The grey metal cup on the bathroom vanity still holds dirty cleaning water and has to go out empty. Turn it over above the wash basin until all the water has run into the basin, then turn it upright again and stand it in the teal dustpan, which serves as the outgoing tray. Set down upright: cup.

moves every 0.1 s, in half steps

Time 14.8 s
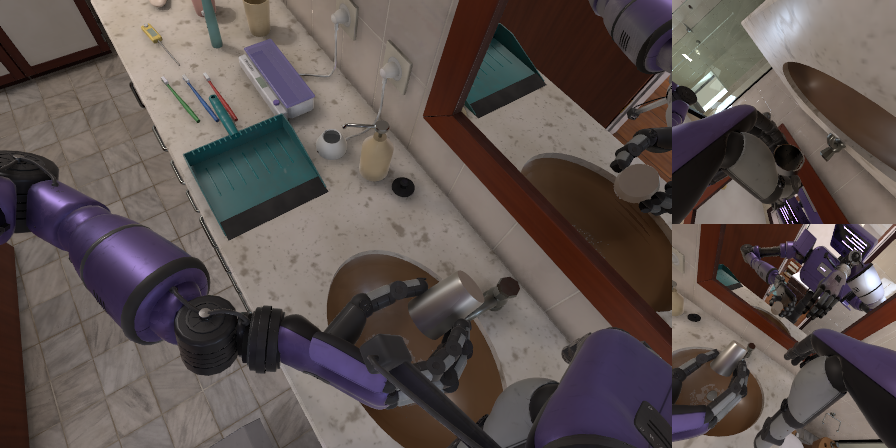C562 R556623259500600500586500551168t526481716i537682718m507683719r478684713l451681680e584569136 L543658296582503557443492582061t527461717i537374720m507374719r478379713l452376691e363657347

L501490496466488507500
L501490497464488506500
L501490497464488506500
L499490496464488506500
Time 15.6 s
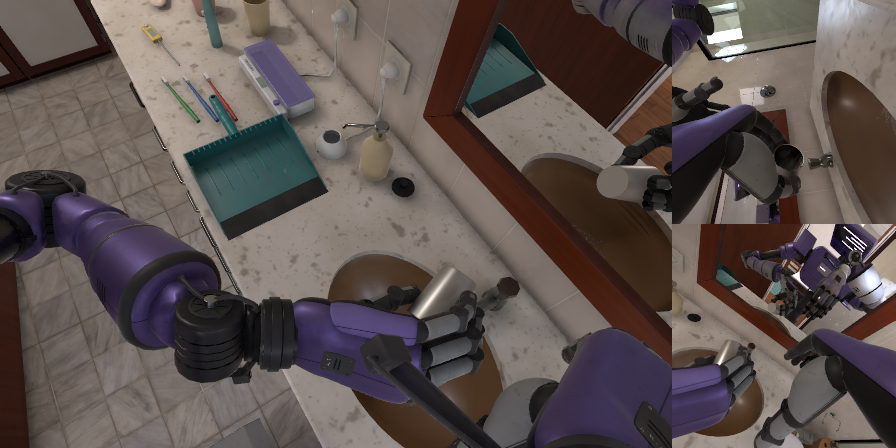C562 R556623259500600500586500551168t526481716i537682718m507683719r478684713l451681680e584569136 L543657296568545558428525565061t527461717i537374720m507374719r478379713l452376691e375664343

L502488499465488503500
L503488501465488503500
L501492504466486505500
L501492502466488505500
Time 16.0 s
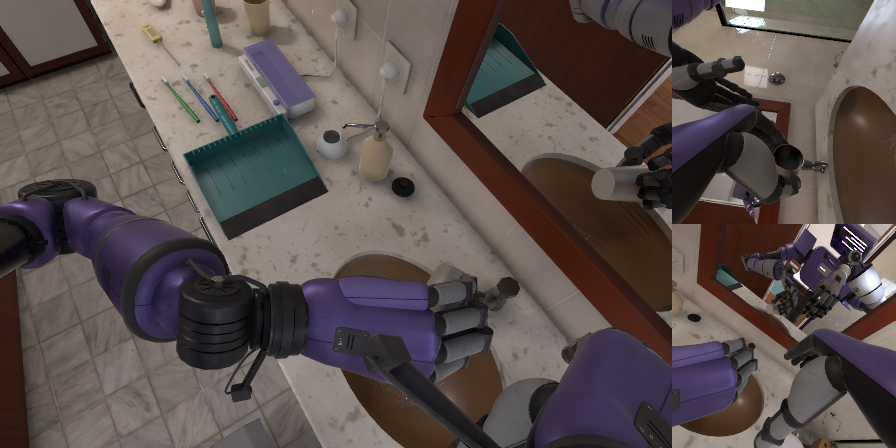C562 R556623259500600500586500551168t526481716i537682718m507683719r478684713l451681680e584569136 L544657296561563548422538549061t527461717i537374720m507374719r478379713l452376691e380667341

L501492502466488505500
L501490504466486505500t501486498i499512498e529506493
L502492506466486505500e528506491
L502492506468486504500
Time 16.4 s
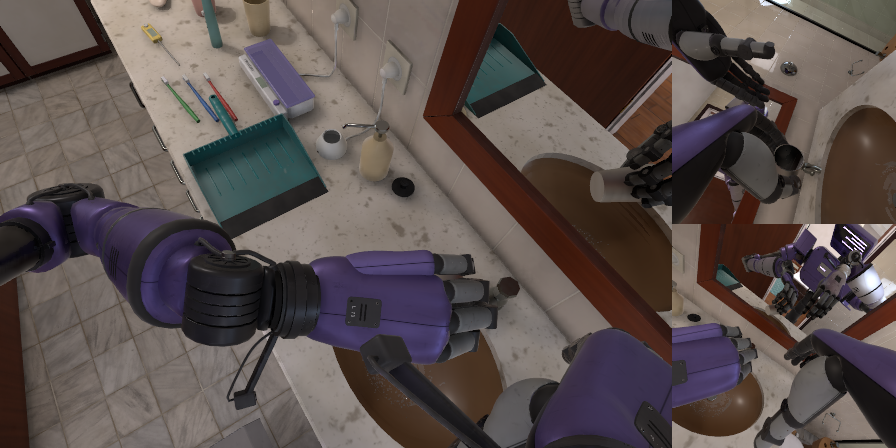C562 R556623259500600500586500551168t526481716i537682718m507683719r478684713l451681680e584569136 L544657296553578534416545530061t527462718i536374720m507375719r478379713l452376691e384668339

L499494504466488505500
L499492504466488505500
L500494506468486506500
L501496508466486507500
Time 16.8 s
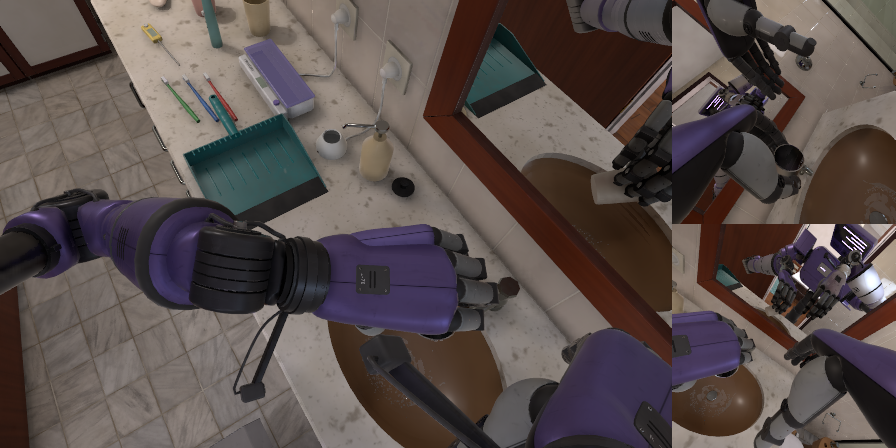C562 R556623259500600500586500551168t526481716i537682718m507683719r478684713l451681680e584569136 L543657296546587516411545510061t527462718i536374720m507375719r478379713l452376691e387670337

L499496509466488505500
L492494515466488505500
L478496528466488507500
L464496544466490507500
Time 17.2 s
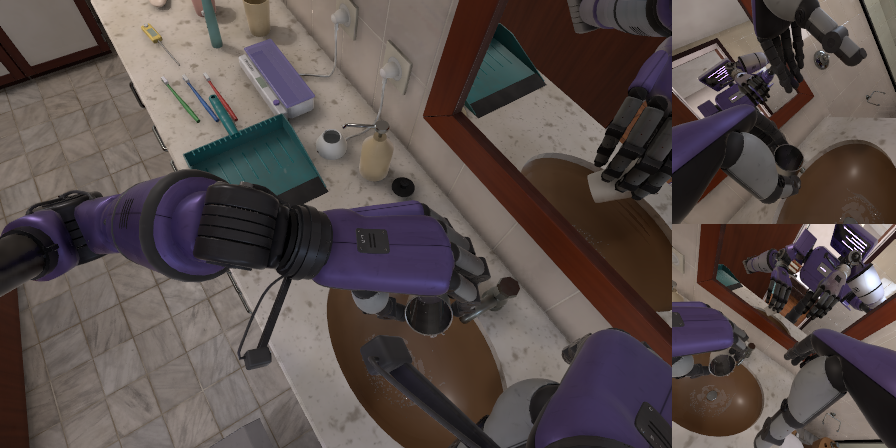C562 R556623259500600500586500551168t526481716i537682718m507683719r478684713l451681680e584569136 L540656299541591494409540491061t527462718i536374720m507375719r478379713l452376691e386671336

L446500560466494507500
L433500572466496507500
L427500579469496508500
L425502579470496510500e429474515
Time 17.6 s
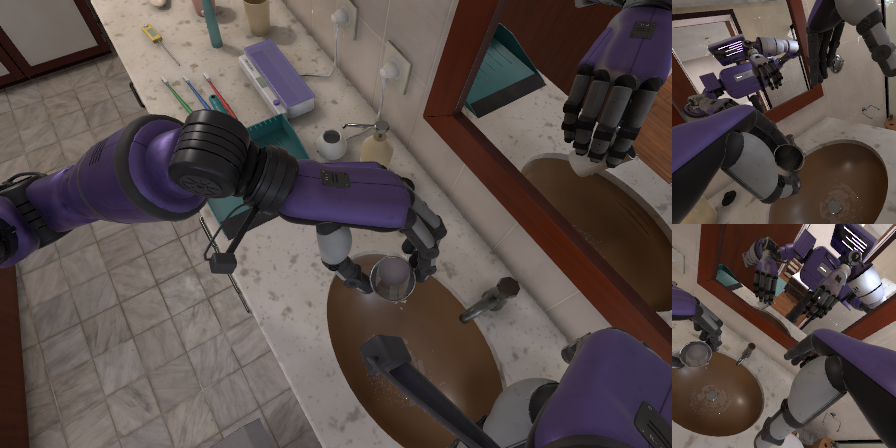C562 R556623259500600500586500552168t526481716i537682718m507683719r478684713l451681680e584569136 L526656313537589472407532480061t527462718i536374720m507375719r478379713l452376691e366666341

L425502579468496511500e441476511
L425504579468496513500e451476510
L426506581469496514500e463474510
L427506579470498516500
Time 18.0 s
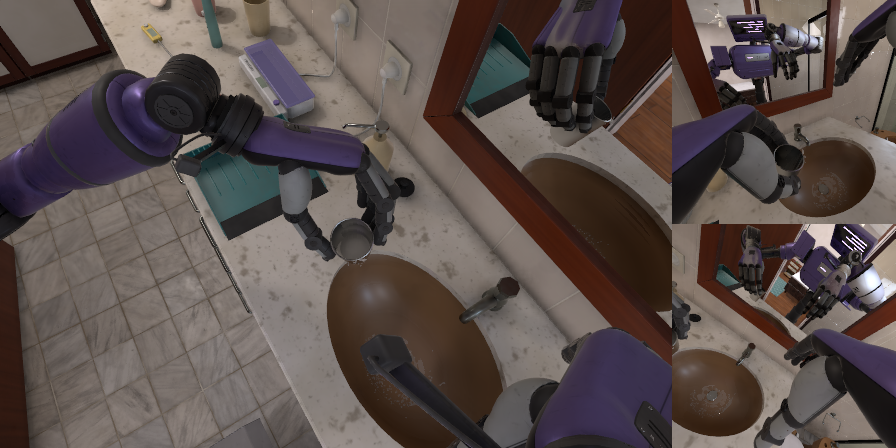C562 R556623259500600500586500552168t526481716i537682718m507683719r478684713l451681680e584569136 L512656327532582453406521472061t527462718i536374720m507375719r478379713l452376691e349661341

L426508577470500516500
L424510578472500518500
L423510578476500516500
L421508579482504514500
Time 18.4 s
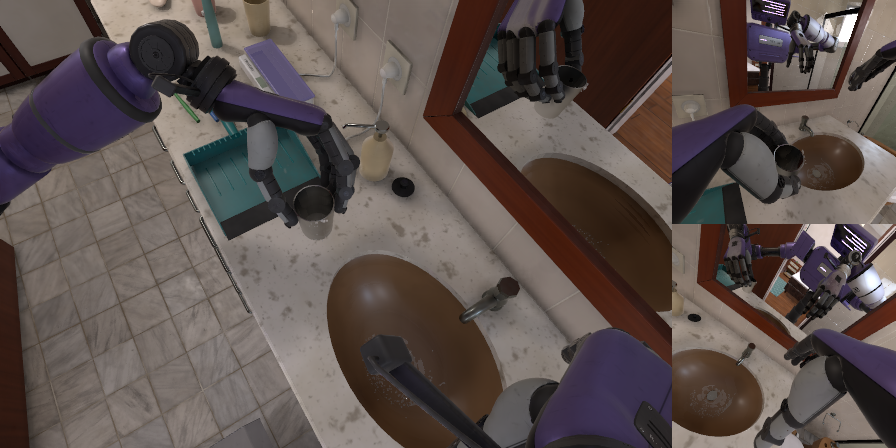C562 R556623259500600500586500552168t526481716i537682718m507683719r478684713l451681680e584570136 L496657343526572436405507468061t527462718i536374720m507375719r478379713l452376691e339657341

L418508578491508511500
L419508579498512507500
L418510578502512506500
L419510575502514506500
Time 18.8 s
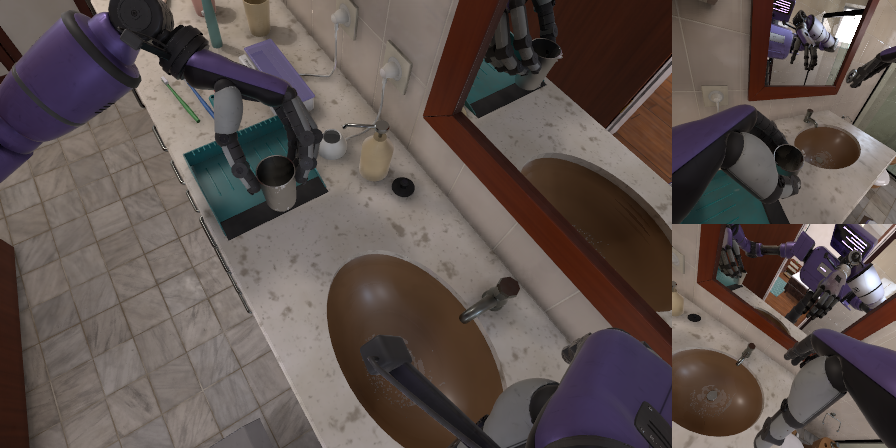C562 R556623259500600500586500551168t526481716i537682718m507683719r478684713l451681680e584569136 L476659362521569431404503474061t527462718i536374720m507375719r478379713l452376691e334654342

L419512575502514506500
L424514571502514506500
L434512562504512505500
L446510547504510505500
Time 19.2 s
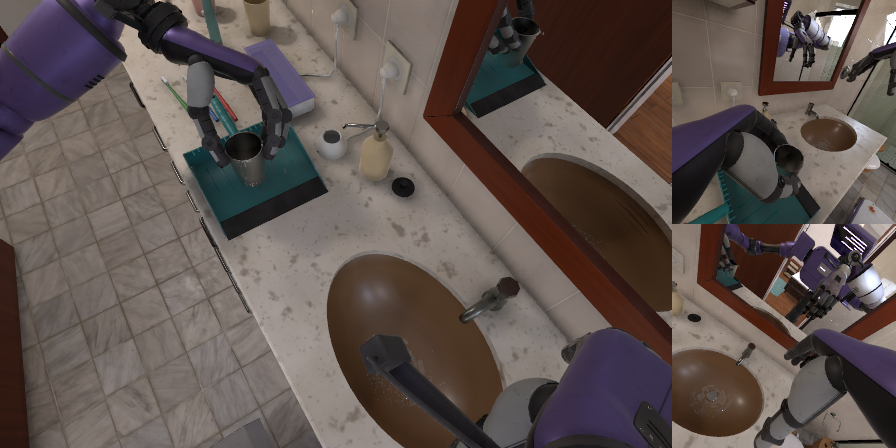C562 R556623259500600500586500551168t526481716i537682718m507683719r478684713l451681680e584570136 L461661377516569430402503481061t527462718i536374720m507375719r478379713l452376691e333649344

L464506531
L478504516504506505500
L489504506
L496502499
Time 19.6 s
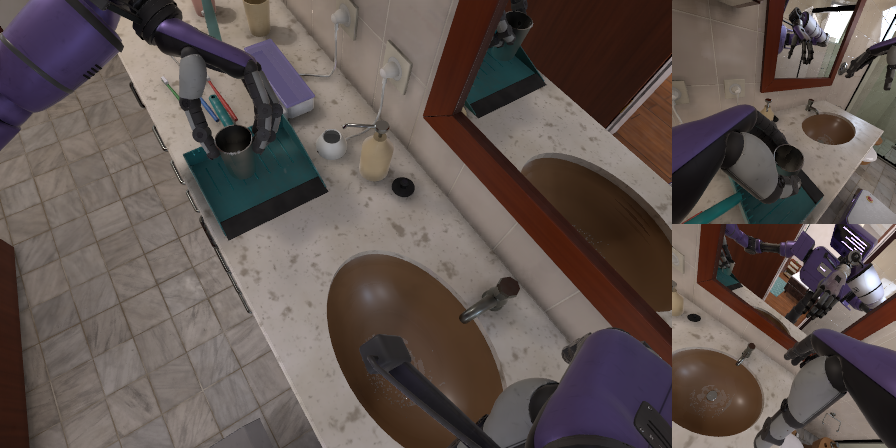C562 R556623259500600500586500551168t526481716i537682718m507683719r478684713l451681680e584569136 L457662381512570430401501484061t527462718i536374720m507375719r478379713l452376691e333646346

hold
L497498499501500502500
hold
L497500497
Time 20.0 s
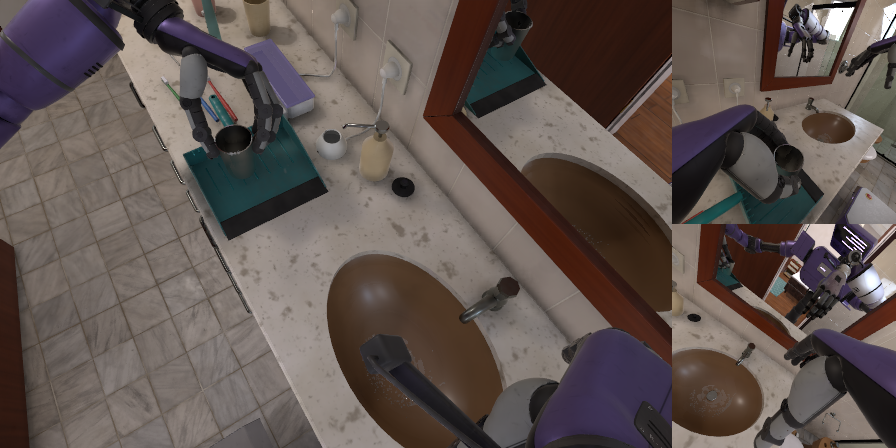C562 R556623259500600500586500551168t526481716i537682718m507683719r478684713l451681680e584569136 L457662381511570430401500484061t527462718i536374720m507375719r478379713l452376691e333645347

L497508497500500500500
L497516497498500501500
L497530499
L497540499497502499500
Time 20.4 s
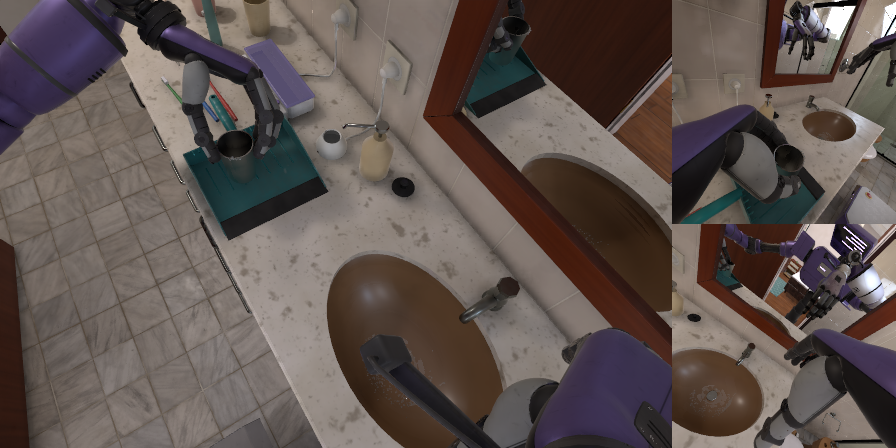C562 R556623259500600500586500551168t526481716i537682718m507683719r478684713l451681680e584569136 L457667381511570429401499484061t527462718i536374720m507375719r478379713l452376691e334647346

L497540497497502499500
L497534497
L497526499
L497520497
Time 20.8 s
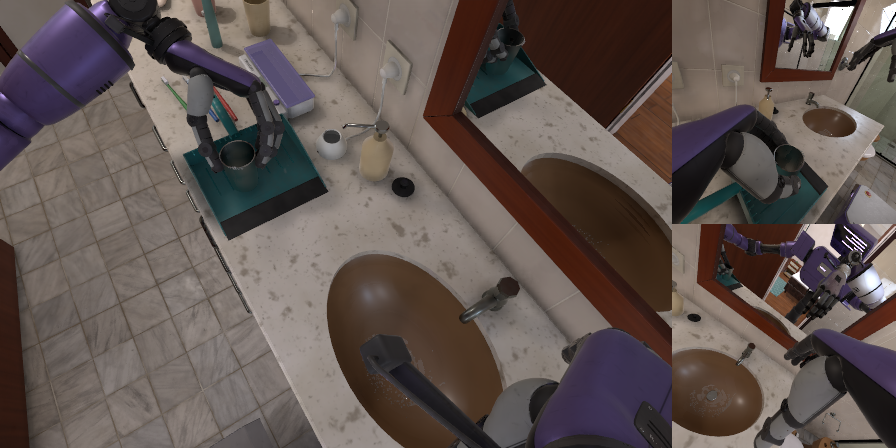C562 R556623259500600500586500551168t526481716i537682718m507683719r478684713l451681680e584569136 L457674381511569428401500485061t527462718i536374720m507375719r478379713l452376691e335650345

L497514499
L497508499
hold
L497500497
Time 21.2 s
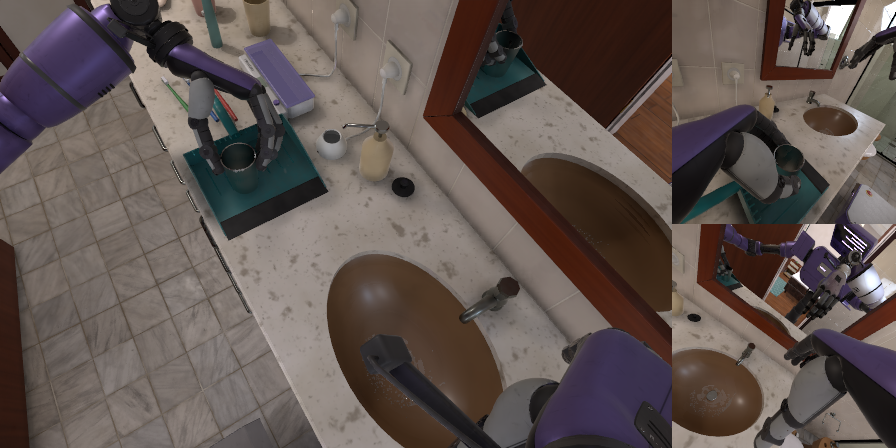C562 R556623259500600500586500551168t526481716i537682718m507683719r478684713l451681680e584569136 L457676381511569428401500485061t527462718i536374720m507375719r478379713l452376691e335651344

hold
hold
Lt500489498i500509498m501502499
L497502499t500496500i500503500m500501500
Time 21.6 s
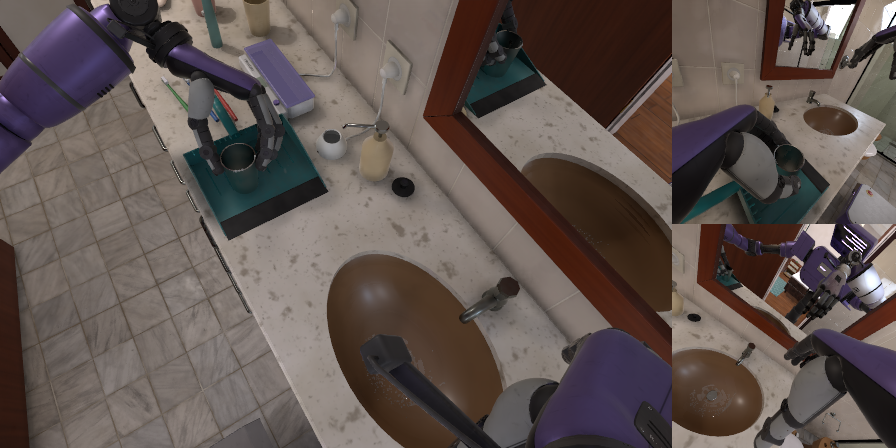C562 R556623259500600500586500551168t526481716i537682718m507683719r478684713l451681680e584569136 L457676381511569428401500485061t527462718i536374720m507375719r478379713l452376691e335651344

Lt500501500i500499500m500499500r500499500l500499500
L497498497t500502500i500498500m500498500r500497500l500497500
Lt500503500i500497500m500496500r500496500l500496500
L497494499t500504500i500496500m500496500r500495500l500495500
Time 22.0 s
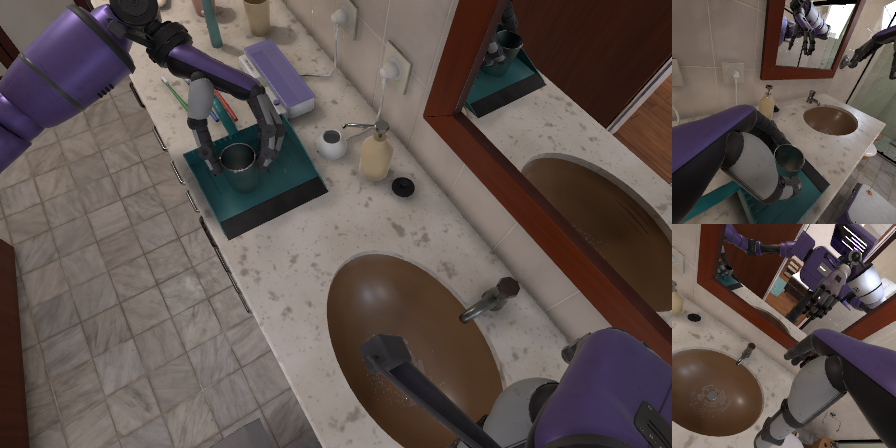C562 R556623259500600500586500551168t526481716i537682718m507683719r478684713l451681680e584569136 L456676381511569428401500485068t527465718i537371720m507371719r478376713l452373691e335651344

L498492501t500511500i500489500m500489501r500484500l500484500
L497488505t500518500i500482500m500482501r500477500l500479500
L494480515t500518500i500482500m500482500r500480500l500480500
L493468523r500488500
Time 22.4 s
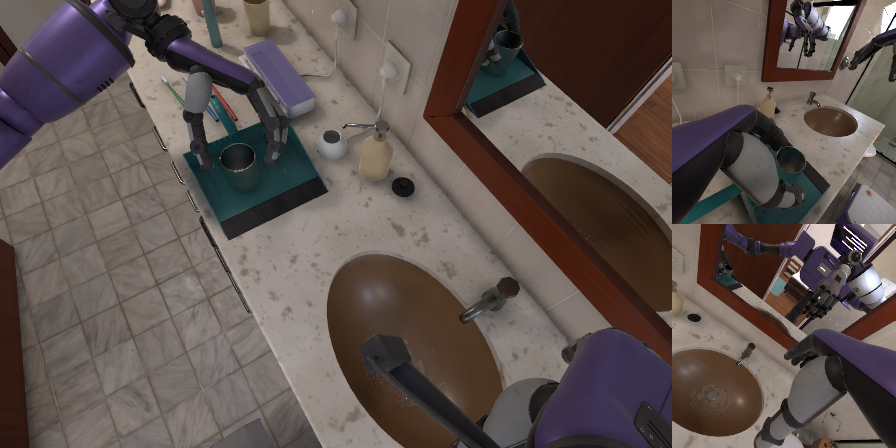C562 R556623259500600500586500551168t526481716i537682718m507683719r478684713l451681680e584569136 L456674382511569428401500485103t526482718i537353720m507353720r478353713l452350691e336649345

L492456532
L492448539l500498500
L490436547
L490430552
